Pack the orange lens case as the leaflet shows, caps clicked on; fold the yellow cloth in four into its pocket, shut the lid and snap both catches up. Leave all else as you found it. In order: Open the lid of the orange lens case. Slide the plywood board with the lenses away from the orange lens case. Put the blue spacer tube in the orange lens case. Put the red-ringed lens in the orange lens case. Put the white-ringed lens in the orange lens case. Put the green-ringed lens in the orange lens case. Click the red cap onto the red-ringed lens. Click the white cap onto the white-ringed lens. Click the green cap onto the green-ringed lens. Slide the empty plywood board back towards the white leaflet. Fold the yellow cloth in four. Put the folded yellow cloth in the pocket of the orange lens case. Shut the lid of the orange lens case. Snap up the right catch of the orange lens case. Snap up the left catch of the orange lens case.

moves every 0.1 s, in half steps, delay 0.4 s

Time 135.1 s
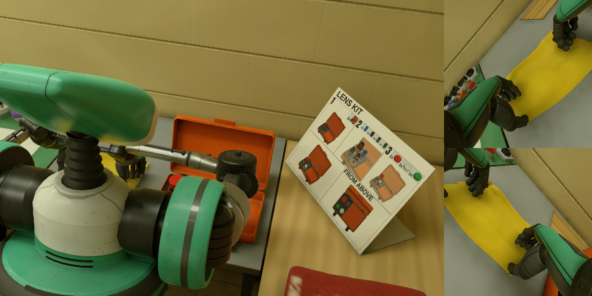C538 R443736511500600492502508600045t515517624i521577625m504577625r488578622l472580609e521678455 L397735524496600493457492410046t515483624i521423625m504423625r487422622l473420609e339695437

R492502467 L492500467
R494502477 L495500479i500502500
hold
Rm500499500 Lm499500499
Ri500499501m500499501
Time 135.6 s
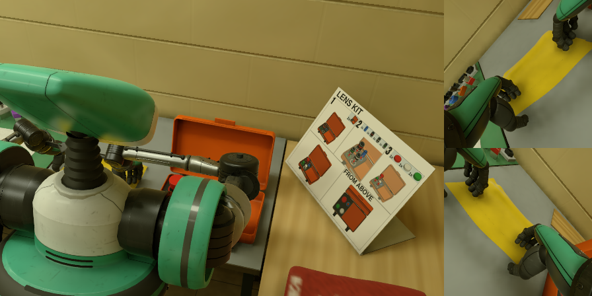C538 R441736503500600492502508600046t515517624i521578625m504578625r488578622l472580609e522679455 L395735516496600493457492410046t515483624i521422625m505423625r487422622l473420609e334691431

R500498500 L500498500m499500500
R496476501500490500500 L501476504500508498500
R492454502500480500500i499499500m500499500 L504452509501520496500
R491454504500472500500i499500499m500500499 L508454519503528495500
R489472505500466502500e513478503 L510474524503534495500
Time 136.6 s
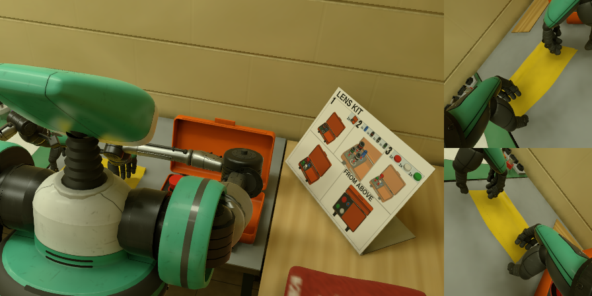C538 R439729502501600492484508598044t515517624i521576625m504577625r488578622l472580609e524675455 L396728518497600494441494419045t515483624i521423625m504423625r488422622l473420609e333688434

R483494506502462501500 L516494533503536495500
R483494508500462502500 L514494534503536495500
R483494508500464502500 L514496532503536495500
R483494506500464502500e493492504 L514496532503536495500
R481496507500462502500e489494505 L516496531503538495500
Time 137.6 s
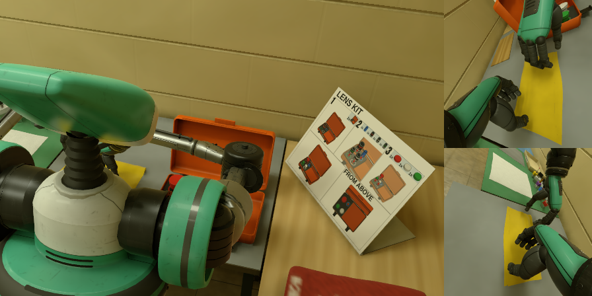C538 R430725506504600496425506565045t515517624i520577625m504577625r488578622l472580609e523672456 L404725535503600498404502473046t515483624i521423625m504423625r488422622l473420609e351694456

R446526523502468501500 L544506496503536495500
R464540513502480501500 L543514492501534496500
R485548506502492501500 L537522491501530496500
R498538500 L525536494501518498500
L511548495
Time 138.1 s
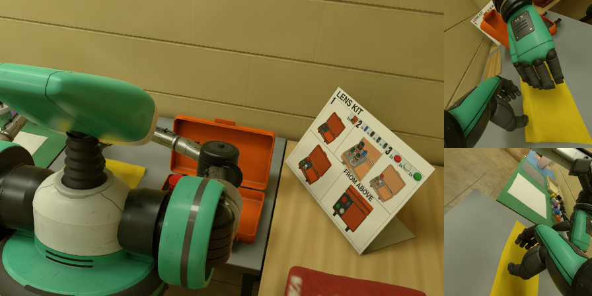C538 R417728512504600497407505536045t515517624i521577625m504577625r488578621l472580609e507675459 L411726539507600498400507507046t515483624i521423625m504423625r488422622l473420609e363693466

L503536497
L500514498500500500500
R500500500 Lm501500500
L500500500
hold
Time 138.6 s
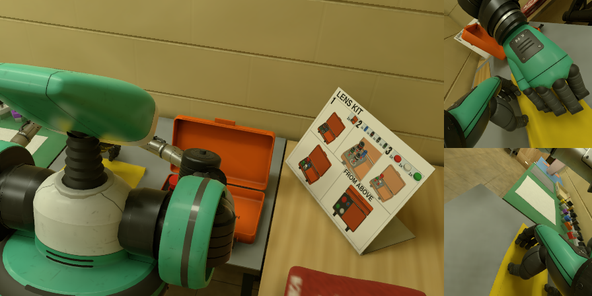C538 R412736514503600498404504528045t515517624i521577625m504577625r488578621l472580609e499679457 L420735537509600497404509527046t515483624i521423625m503423625r488422622l473420609e371694470

hold
R500502500 L500502500
hold
Rm500501501
hold
Lt499501500m499500500
hold
L504502499
R502504500m500502500 L514502497
L523502493
L529502491
Rm499502501 L531502491
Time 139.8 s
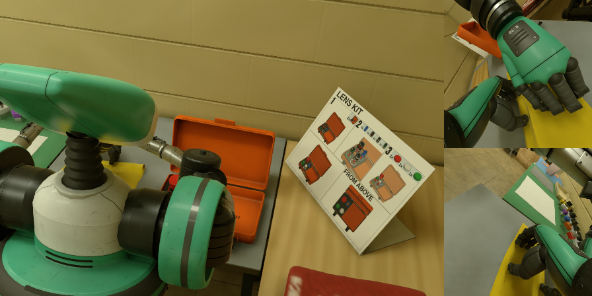C538 R412736514503600499404503528045t515517624i520577625m504576625r488578622l472580609e499679457 L420735537509600497404509527046t515483624i521423625m504423625r488422622l473420609e371694470

Ri501500500 L531502491t500497500
R504504499 L525502492t501498500
R516504496 L515502494t501492500i500503500m501501500r500506500l500506500
R525504494 Lt502486498i500506499m501503499
R531504493m500500501 Lt502481497i500509499m500504499
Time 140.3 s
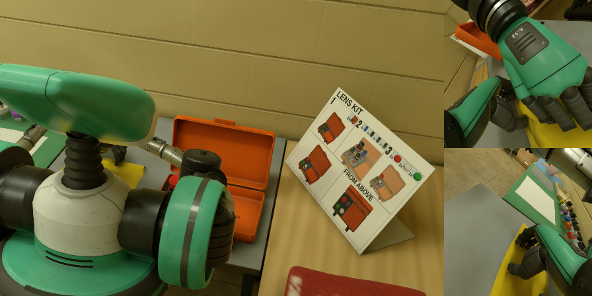C538 R412737514503600499404503528045t515517624i521577625m504577625r488578621l472580609e499679457 L425735536508600498404509527049t514487624i521423625m503423625r488422622l473420609e372695469

R531504491498500499500m501499501 Lt501486498i500506499m500504500r500503500l500503500
R531504491m501498501 Lt500496500i500503500m500503500r500504500l500503500
R527504492m501497500 L500500500t499502501m500503500r500505500l500505500
Rm500496500 Lt499503501m500503500r500505500l500505500
Rm500496500 Lt499503501
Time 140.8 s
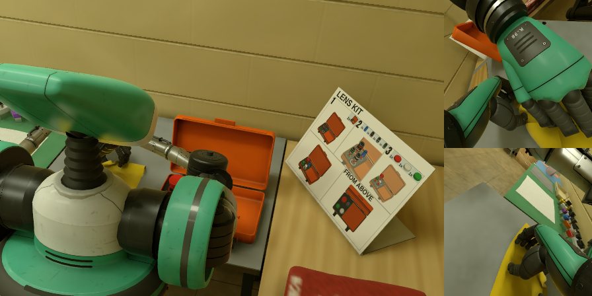C538 R415736513503600499404503528046t515517624i521577625m503580625r488578621l472580609e504680457 L428736535508600497404509527034t516476623i521428625m504426624r488428622l472426609e373696469

R501504498m500496500 Ll500502500
Lt500503501i500500501r500501500
Rm500497500 Lr500501500l500501500
Lm500501501l500502500
Li500501500r500502500
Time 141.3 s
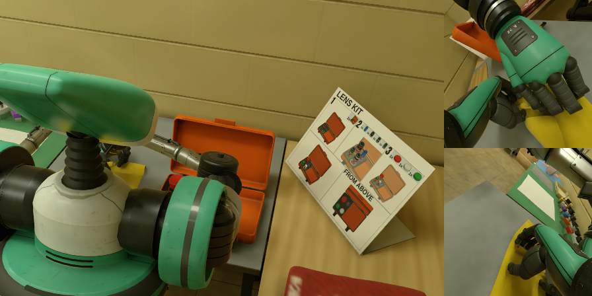C538 R420736511503600499404503528046t515517624i521577625m504579626r488578622l472580609e509680457 L428736535509600497404509527027t516472623i521431625m504430624r488434622l472432609e373696469

Lt500501500m500502500
Rm500499499 Li500501500r500502500l500501500
L500502500i500501500
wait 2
R500498500502500500500t500499500i499500500m500501500
R494496499506500499500t500495500i499506500m500507500r500505500l500504500
R484492502513500495500
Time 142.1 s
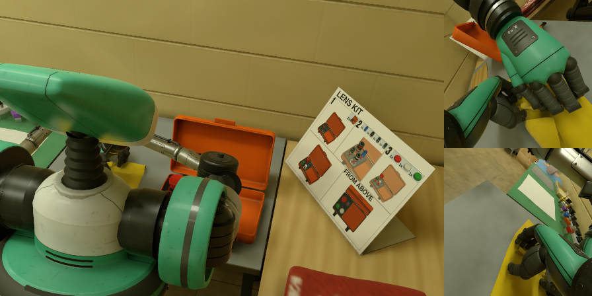C538 R421737511503600499404503528044t515517624i521577625m504576625r488578621l472580609e509680457 L428736535509600497404509527026t516473624i521432625m504432625r488438622l472435609e373696469

R466492504519500493500t500496500i500504500l500504500
R452496507521500493500
R465504506515500494500
R486510501
hold
hold
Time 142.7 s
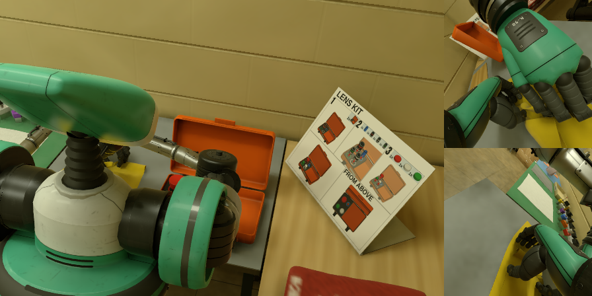C538 R416735512507599509404504528055t515512624i521583625m504582625r488583621l472584609e505678457 L428736535509600497404509527026t516473624i521433625m504432625r488438622l472435609e373696469

hold
hold
hold
Ri501500500
R502504500
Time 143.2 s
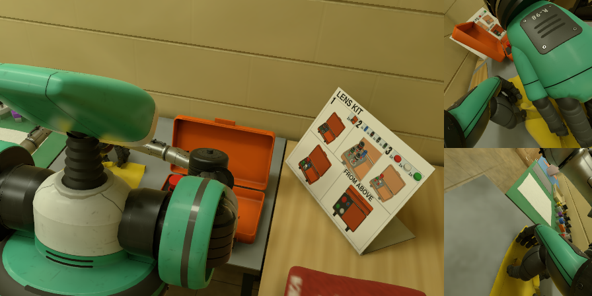C538 R413736513508599514404504528055t515512624i521582625m504582625r488583621l472585609e503679457 L428736535509600497404509527026t515473624i521433625m504432625r488438622l472435609e373696469

hold
Ri501499501
R502504500
hold
R508506498
R517504494
R525504492
R529504491
R529504491
R529504491i500496499
R523504494i500495499
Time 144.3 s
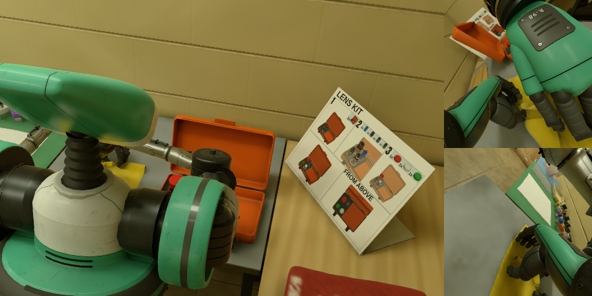C538 R414736512508599514404503529057t515512624i521585626m504582625r488583621l472585609e505679457 L428736535509600497404509527026t515473624i521433625m504432625r488438622l472435609e373696469

R514504497
hold
Ri499497500
hold
R508502498
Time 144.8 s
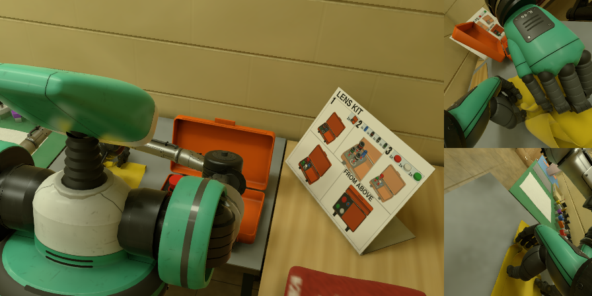C538 R420736511508599514404503528056t515512624i521583625m504583625r488583621l472585609e512679457 L428736535509600497404509527026t515473624i521433625m504432625r488438622l472435609e373696469

R518504496i500497500
R519504495
hold
hold
hold
R505500505491500504500t500502500i501496500m500499500r500498500l500498500 L502500500502500510500
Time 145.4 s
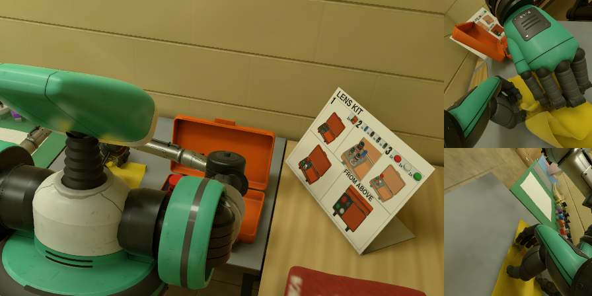C538 R422736510508599514404504528056t515512624i521583625m504583625r488583621l472585609e514679456 L428736535509600497404509527026t515473624i521433625m504432625r488438622l472435609e373696469

R507500511483500508500t500505500i501494500m500496500r500495500l500495500 L502498500506502517500t500495499i500503499m500502500
R504498509487500505500i500495500l500495500 L502498500505502513500t501483495i500510497m500505498l500501500
R501498504t500505500i500495500m500496500r500495500l500495500 Lt503469488i499517494m500509497
Rt500504500i500496500m500496500r500495500l500495500 Lt504468486i499518494m500510497r500501500
Rt500504500i500496500m500496500r500495500l500495500 L500498500m500508498r500502500l500502500
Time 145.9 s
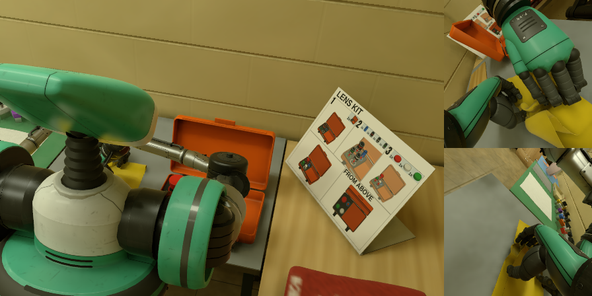C538 R423736510506599510404503528054t515512624i521580625m504582625r488582622l472583609e515680456 L428736535504600498404504528026t515473624i521433625m504432625r488438622l472435609e373696469

Rt500504500i500496500m500496500r500495500l500495500 Lt503481490i500514495m500506499r500504500l500503500
Rt500504500i500496500m500496500r500495500l500495500 Lt503480490i500517494m500505499r500504500l500504500
Rt500504500i500496500m500496500r500495500l501495500 Lt503479489i499518494m500506499r500504500l501504500
Rt500504500i500496500m500496500r500495500l501495500 Li498519493m501506498r500504500l501504500
Rt500504500i500496500m500496500r500495500l500495500 Lt503478488i498520492m501507498r500504500l500504500
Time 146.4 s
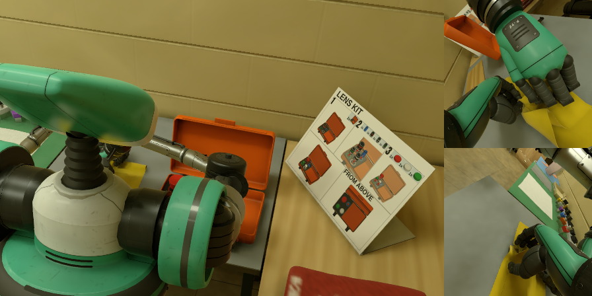C538 R424736511504600506404503528039t515520624i521573625m504575625r488573622l472574609e514680456 L428736535500600500404500528000t516453618i521441623m504443622r488440622l472438609e373696470

Rt500504500i500496500m500496500r500495500l500495500 Lt504477487i500521492l500503500
Rt500504500i500496500m500496500r500495500l500495500 Li501522491m500507498r500502500l500503500
Rt500504500i500496500m500496500r500495500l500495500 Lt505476486i501523491m500508497r500502500
Rt500504500i500496500m500496500r500495500l500495500 Lr500502500l500502500
Rt500505500i500496500m500496500r500495500l500495500 Lt504476486i498524490r500503500l500502500
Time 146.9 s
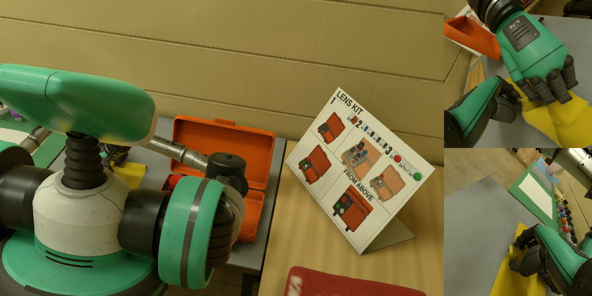C538 R423736511504600506404503528028t515525624i521567625m504570625r488566622l472567609e514680456 L428735535501600500404501528000t515452619i518441625m504446623r488445622l472443609e373695470

Ri500496500m500496500r500495500l500495500 Lt506475486m501505498l500502500
Rt500505500i500495500m500496500r500495500l500495500 Li501525489
Rt500505500i500495500m500496500r500495500l500495500 Lm501505498r500501500l500502500
Rt500505500i500495500m500496500r500495500l500495500 Lr500501500
Rt500505500i500494500m500496500r500495500l500495500 Lt505478487i497525489
